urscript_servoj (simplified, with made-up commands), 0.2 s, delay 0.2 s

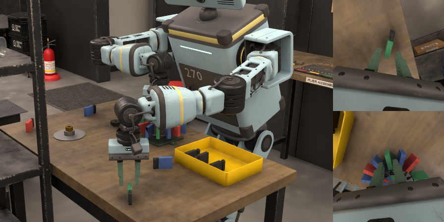R joints 108 9 -89 111 86 -92 55, 353 32 107, 0 -1 -100, 72 -69 1, 22. L joints 104 26 -84 50 82 -87 -100, 653 270 56, -1 0 -100, 83 -56 -1, 34. Torso joints 443. Base. Camera 1363 1268 682, -61 -72 -32, -77 64 2
right: servoj([1.8879, 0.1535, -1.5477, 1.9288, 1.5076, -1.6132, 0.9651])
right: rq_move(205)
left: servoj([1.8078, 0.4452, -1.4620, 0.8735, 1.4384, -1.5207, -1.7413])
left: rq_move(177)
set_torso([0.443])
set_base([0.000, 0.000, 0.0000])

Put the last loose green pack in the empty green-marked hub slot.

left: servoj([1.7615, 0.4230, -1.4598, 0.8259, 1.4185, -1.4747, -1.7566])
